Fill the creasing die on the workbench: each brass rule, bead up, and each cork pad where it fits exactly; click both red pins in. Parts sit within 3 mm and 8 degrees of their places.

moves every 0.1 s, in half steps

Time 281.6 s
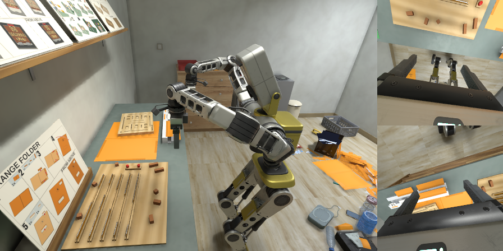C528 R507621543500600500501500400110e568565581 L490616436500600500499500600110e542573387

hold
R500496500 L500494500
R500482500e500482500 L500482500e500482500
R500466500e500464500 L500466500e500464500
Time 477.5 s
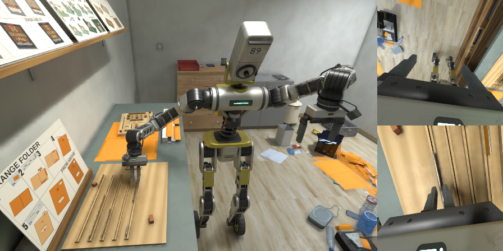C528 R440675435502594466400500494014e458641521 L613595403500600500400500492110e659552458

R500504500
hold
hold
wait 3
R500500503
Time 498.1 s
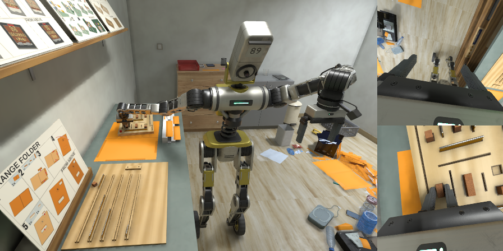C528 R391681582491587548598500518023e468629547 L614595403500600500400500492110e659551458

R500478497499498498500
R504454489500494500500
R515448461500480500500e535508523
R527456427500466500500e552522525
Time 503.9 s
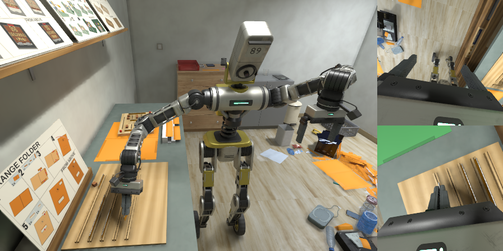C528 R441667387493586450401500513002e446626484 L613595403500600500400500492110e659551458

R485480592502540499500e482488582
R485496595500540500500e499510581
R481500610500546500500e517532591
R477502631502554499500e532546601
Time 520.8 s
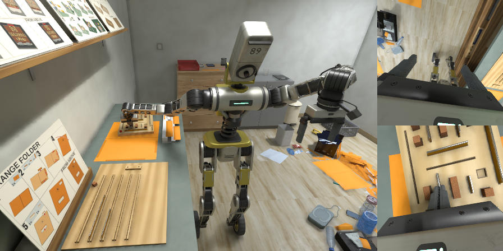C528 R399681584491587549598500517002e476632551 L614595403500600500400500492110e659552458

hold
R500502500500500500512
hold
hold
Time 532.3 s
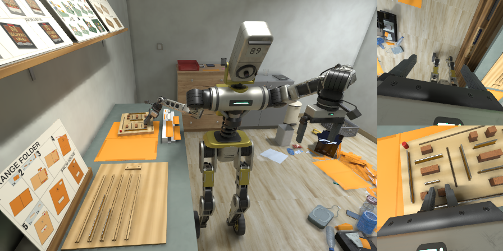C528 R422677591437577490483500599025e517639558 L613595403500600500400500492110e659552458

R498448448498488501500
R497454407498480501500e529484508
R498472378500474500500e533478510
R498488366500472500500e526482508
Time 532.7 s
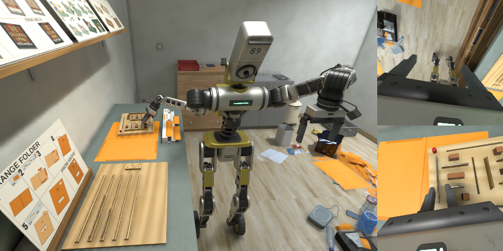C528 R421669571439577480468499595025e522635560 L614595403500600500400500492110e659551458

R497498361499472498500e514490505
R497502361499472498495e503500500
R497500361498472501500e493502500
R497500361498472501495e484504499
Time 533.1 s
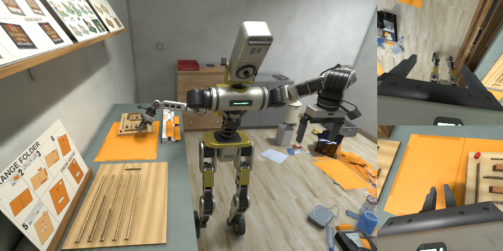C528 R421669541445577468450500587014e523634560 L613595403500600500400500492110e659552458

R498500363500472500500e472512496
R500502362500472500500e461530485
R500502362500472500500e454544472
R498500363498472501500e446542469
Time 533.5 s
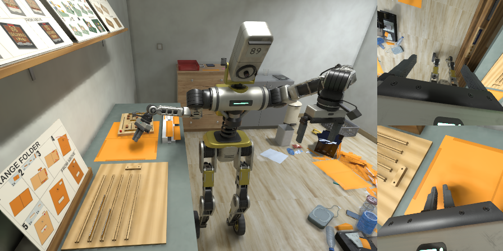C528 R420669512452577458433499575015e516640557 L614595403500600500400500492110e659552458

R499498364497472500500e438534472
R499498364499472498500e430528471
R499500364500472500500
R499500364500472500500
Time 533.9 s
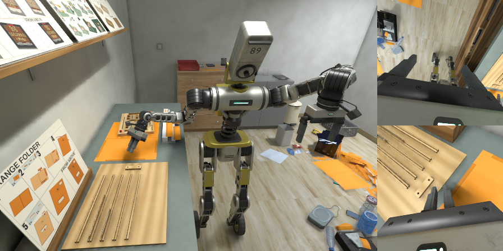C528 R420669483462577449419500559015e501646551 L613595403500600500400500492110e659551458

R501500366500472500500
R499498367498472501500
R499500367498472501500e410504445
R501500366500474500500
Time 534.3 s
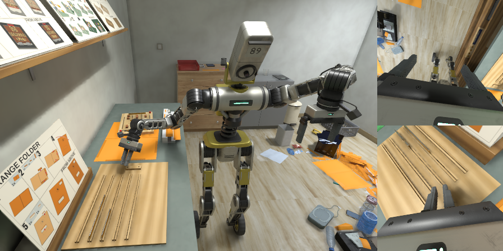C528 R420669458472577442410500544015e482649540 L614595403500600500400500492110e659552458

R501500366500474500500
R501498366500472500500
R501498366500472500500
R501500366497472500500
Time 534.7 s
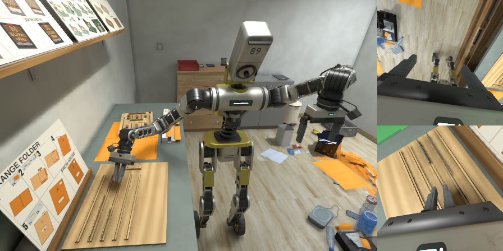C528 R420669425485577438403499522015e464647522 L613595403500600500400500492110e659552458

R501500366497472500500
R502500368498474501500e452472391
R501504370500474500500e464470387
R500510382499476498500e476470390
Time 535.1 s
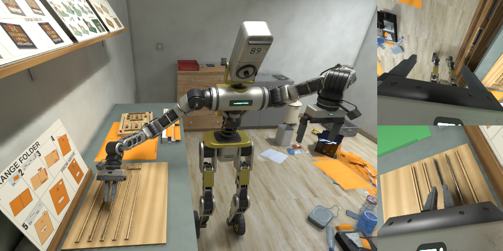C528 R420670397498577437400500503015e453641499 L613595403500600500400500492110e659551458

R499520413497480500500
R501526446498486501500
R503524475
R501516492497498500500
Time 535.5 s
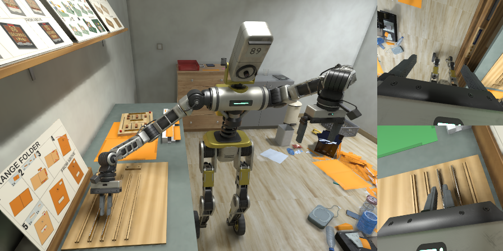C528 R420674387503577436400499494015e452637486 L613595403500600500400500492110e659552458

R502510499
hold
hold
hold
R501508489
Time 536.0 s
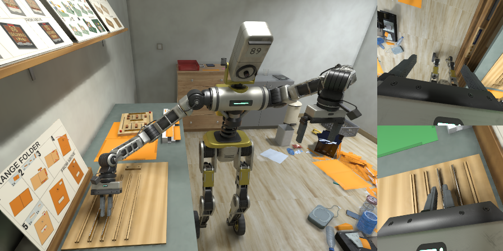C528 R420675387503576436400499494015e453638486 L614595403500600500400500492110e659552458

R503516478502500499500
R503524480
R501528492
R501522502
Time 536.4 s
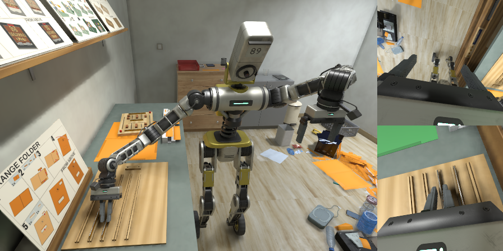C528 R421680384504577436400500494015e454639481 L614595403500600500400500492110e659552458

hold
hold
hold
R500500500500500500485
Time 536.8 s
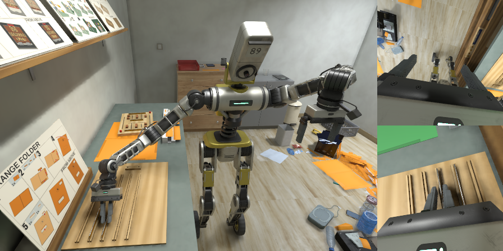C528 R421681384504577436400500494013e454639482 L613595403500600500400500492110e659552458

hold
hold
hold
hold
hold
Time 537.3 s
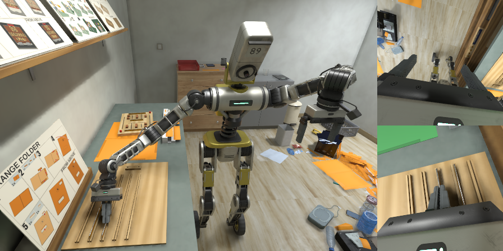C528 R421681384504577436400500494003e454639482 L613595403500600500400500492110e659552458

R500476500
R499452508
R496432538500510500500e482492546
R493430573499518498500e487502578
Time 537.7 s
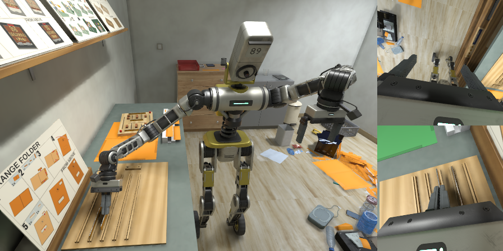C528 R420670389501577436400500499003e452637486 L614595403500600500400500492110e659552458

R489452604499522498500e501514600
R488478623500524500500e518524609
R487494634502526499500e534530610
R485498635502526499500e545530604
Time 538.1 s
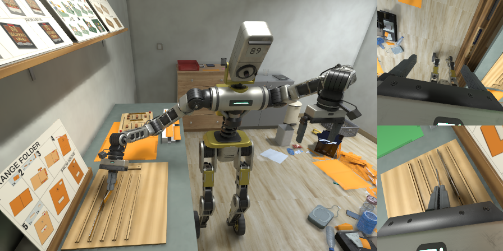C528 R418665415490576436401501517003e455642509 L613595403500600500400500492110e659552458

R485502635500526500500
R488502635501526502500
R488502635502526499500
R486502637502526499500
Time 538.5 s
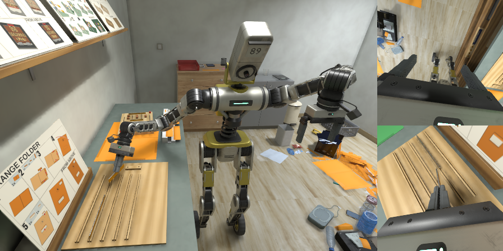C528 R415665444478577440406500535003e468646529 L614595403500600500400500492110e659552458

R486502637500526500500
R488502635500528500500
R488502635500528500500e577498557
R488502635500526500500e575494551
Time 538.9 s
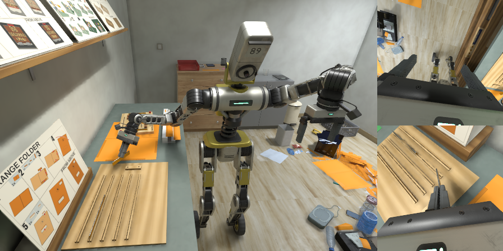C528 R413665473466576445415500553003e483646544 L613595403500600500400500492110e659552458

R487502638502526499500e571490546
R489502637500526500500
R488502635500526500500
R488502635500526500500
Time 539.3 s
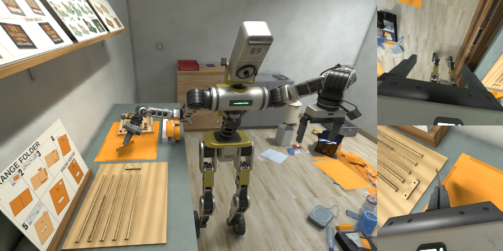C528 R410665502457577453426500568003e498643553 L614595403500600500400500492110e659552458

R488500635500526500500
R491500636500526500500e540484520
R491500636502526499500e529484515
R489500634502526499500e519496505
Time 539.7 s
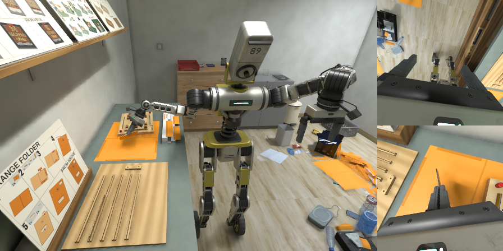C528 R409665527450577460439501579003e506639557 L614595403500600500400500492110e659552458

R488500635501526502500e509502498
R491502636500526500500e504496505
R491500636500526500500e497484512
R491498636503526500500e489478516
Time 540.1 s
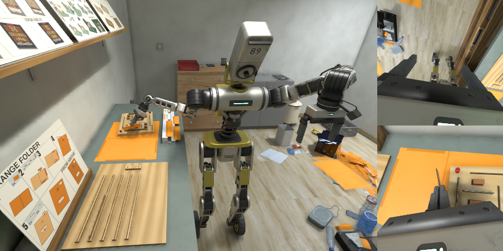C528 R406665560442577472457501590003e507638559 L614595403500600500400500492110e659552458

R491498636503526500500e482474516
R491502636500526500500e475470517
R490506631500526500500e467470513
R490512621503524500500e462472509
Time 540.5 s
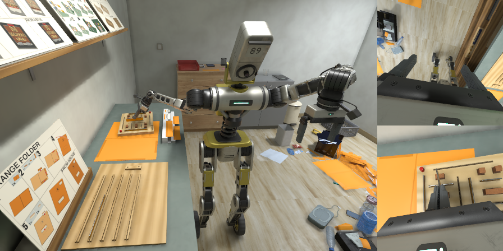C528 R404666589438577483474501597003e502632562 L613595403500600500400500492110e659551458

R493524589503518500500
R496532554502514499500
R497524525
R498514507
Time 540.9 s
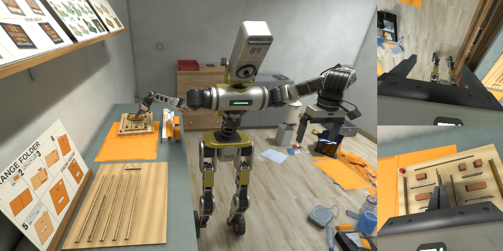C528 R404671599437577488482500598003e496629562 L613595403500600500400500492110e659551458

R500506500501500502500
hold
hold
R499500498
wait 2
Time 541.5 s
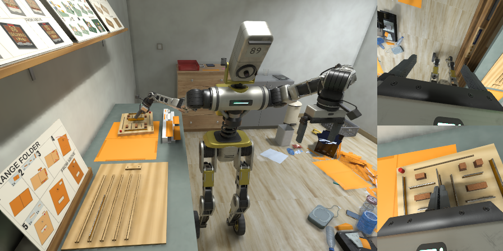C528 R404672599437577489482500598003e496630562 L613595403500600500400500492110e659551458

R503510498499500496500
R506518498500500490500
R504520499501500492500
R502516499501500494500
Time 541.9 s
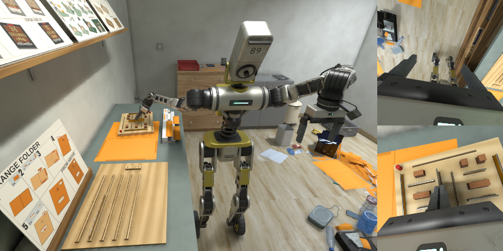C528 R404675599441580489482501598003e495629562 L613595403500600500400500492110e659551458

R500512500
R500506500
R500504503
R499504506
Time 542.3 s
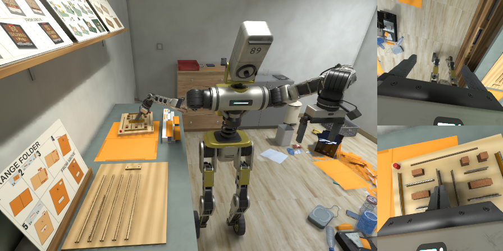C528 R404677599441580489482501598003e494629562 L614595403500600500400500492110e659551458

R499504508
R498504507
R494500502
R494500499
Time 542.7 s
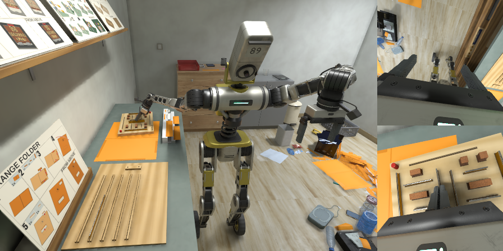C528 R404677599442580488482501598003e493629562 L614595403500600500400500492110e659551458

R495502496501502502500
R495504496500502503500
R496508495499500506500
R498512497499500508500
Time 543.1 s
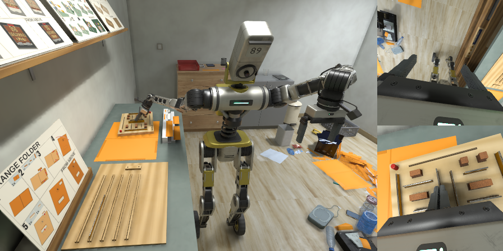C528 R404678599440579489483501599003e493630561 L614595403500600500400500492110e659551458

R498514497499500508500
R499512498
hold
R499502498
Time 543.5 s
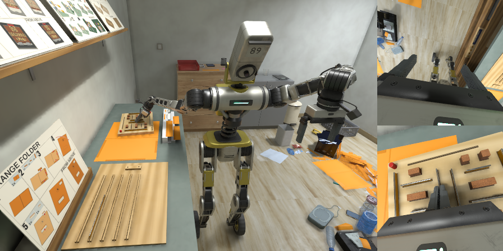C528 R404680599437577489483500599003e494632560 L614595403500600500400500492110e659551458

hold
hold
R499502498498500501512
hold
hold
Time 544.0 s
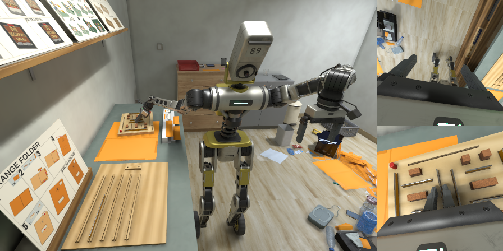C528 R403680599437577488483501598015e494632560 L613595403500600500400500492110e659551458

hold
R500486497
R500462493500498500500e511498504
R500448464500492500500
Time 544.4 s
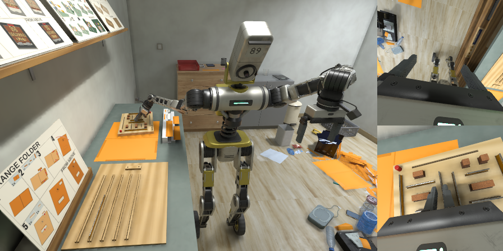C528 R403675597437577488482501598015e495632561 L613595403500600500400500492110e659551458

R501450419500482500500
R502466380500474500500
R503484362500470500500e532528486
R502496355500470500500e520534480
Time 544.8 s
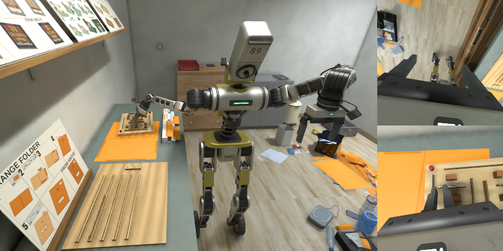C528 R404669572440577477464500593015e503635560 L614595403500600500400500492110e659551458

R501500353498470501500e513530480
R502502352497470500500e504524482
R502502352499470498500e494522482
R502500352500470500500e485522481
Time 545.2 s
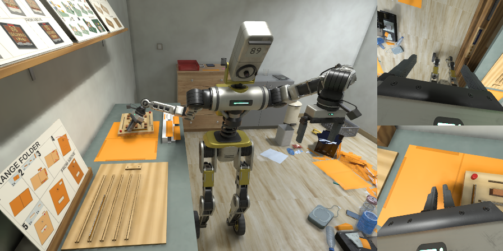C528 R404669541447577465445500583015e504641556 L614595403500600500400500492110e659551458

R502500355498470501500e479520479
R503500356497470500500e470518478
R503500356500470500500e462518476
R503498356500470500500e454516472
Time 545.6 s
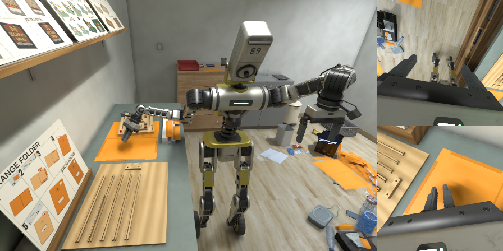C528 R405669514454577455430500571015e499645551 L614595403500600500400500492110e659552458

R503498356500470500500e448514469
R503498356500470500500e442512464
R505500358499470498500e437512457
R505498358499470498500
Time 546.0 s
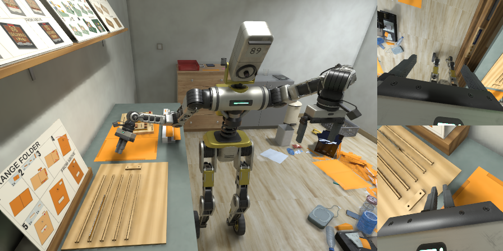C528 R405669479467577445415501552015e486647544 L613595403500600500400500492110e659551458

R505500358498470501500
R505500358498472501500
R506498360500472500500
R506498360500472500500e432494421
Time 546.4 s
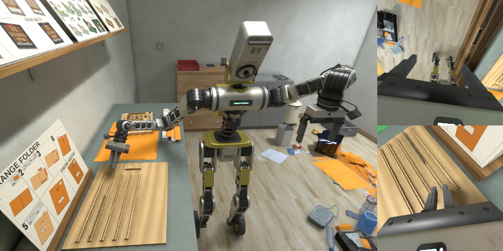C528 R406669449479577439405500532015e471647531 L613595403500600500400500492110e659551458

R506498360500470500500e435490411
R505498358498470501500
R505500358498470501500
R505502362500472500500
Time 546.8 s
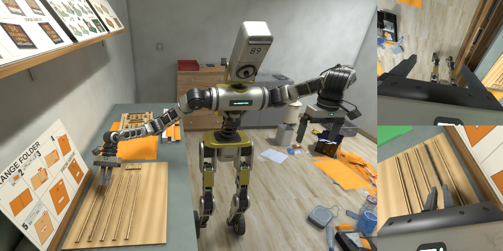C528 R407669418493577436401500511015e457643511 L613595403500600500400500492110e659552458

R505506365499472498500e460464389
R503514389497476500500
R502524423498482501500
R502526456498490501500
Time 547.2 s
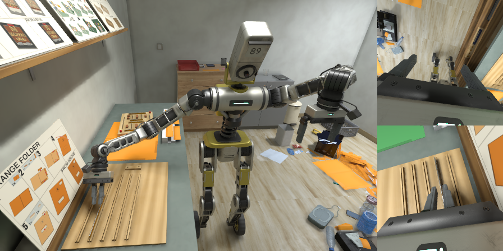C528 R408672397503577436400500495015e450636491 L613595403500600500400500492110e659552458

R501518482
R502512496
R501506502500500500500
hold
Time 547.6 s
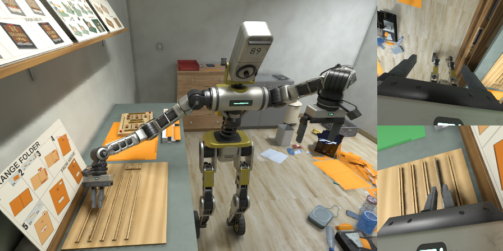C528 R408674396504576436400500494015e451636488 L613595403500600500400500492110e659552458

R500502500
hold
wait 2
R501508489
R504518479
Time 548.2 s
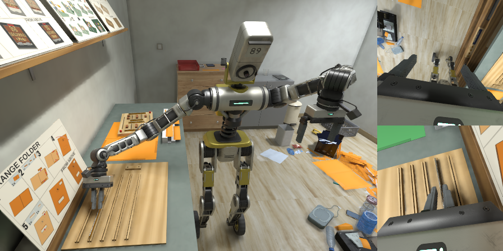C528 R408676395504576436400500494015e451636487 L613595403500600500400500492110e659552458

R502528483
R501530492500498500500
R500520497
R500508500
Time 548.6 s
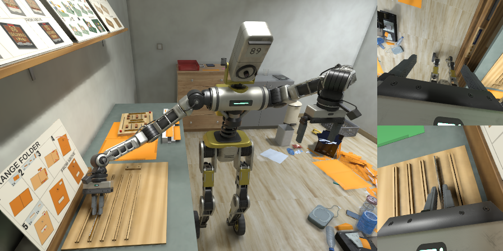C528 R408681393504576436400500493015e452637484 L613595403500600500400500492110e659552458

hold
hold
R500500500500500500485
hold
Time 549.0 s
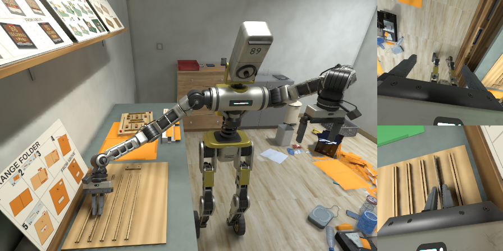C528 R408681393504576436400500493013e452637484 L613595403500600500400500492110e659552458

hold
hold
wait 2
R500474500
R500446500
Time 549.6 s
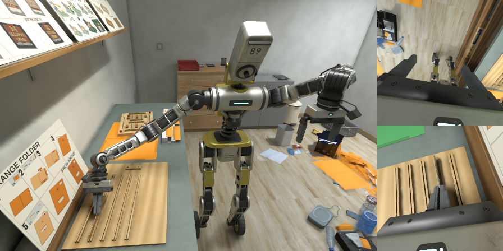C528 R408677393504576436400500493003e452637484 L613595403500600500400500492110e659552458

R500426500500500500500e486482508
R500428500e488482504
R500454500
R500482500
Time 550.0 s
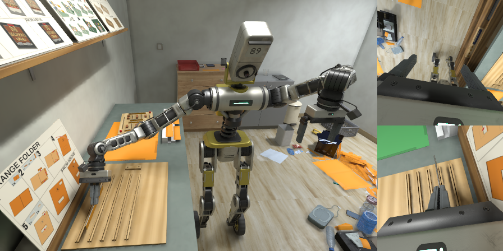C528 R409666393504577436400500494003e449633486 L614595403500600500400500492110e659552458

hold
hold
B498500500
B492500500
B484500500
